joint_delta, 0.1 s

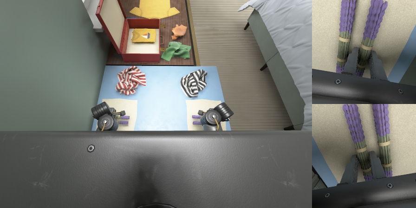R joints -6 2 -3 98 63 -92 32, 329 -328 819, 0 0 -100, 100 -4 0, 24. L joints -9 4 -14 102 47 -93 55, 333 264 825, 0 0 -100, -100 5 0, 23. Torso joints 945. Base. Head 0 66. Camera 110 0 1618, 41 0 -91, 0 -100 0

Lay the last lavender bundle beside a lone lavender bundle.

R500500500500500502500498 L500488512489497513490498 B500500500
